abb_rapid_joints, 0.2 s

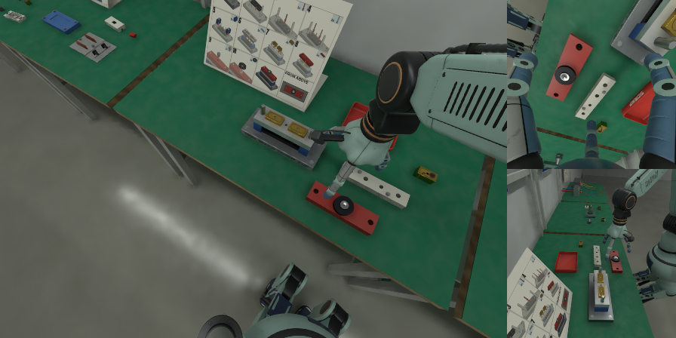R joints -37 6 113 -8 51 32, 322 242 942, 1 1 -100, 99 16 1, 142, tips 0 -83 146, 71 41 147, -71 41 146. Torso joints 180. Base. Camera 22 250 1406, 30 27 -91, 67 -74 0
MoveAbsJ [-36.7,6.3,112.9,-7.9,51.3,31.6], vmax, fine, tool0;
g_MoveTo 142.1;
Set_thumb [0.0,-82.6,146.3];
Set_index [70.9,40.9,146.5];
Set_middle [-70.7,41.2,146.2];
Set_torso [180.0];
Set_base [0.0,0.0,0.0];

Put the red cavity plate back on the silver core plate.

MoveAbsJ [-32.6,3.2,119.6,-7.6,48.3,27.8], vmax, fine, tool0;
Set_thumb [0.0,-81.9,146.6];
Set_index [70.9,40.8,146.6];
Set_middle [-70.5,41.5,146.2];
Set_base [0.1,0.0,0.0];
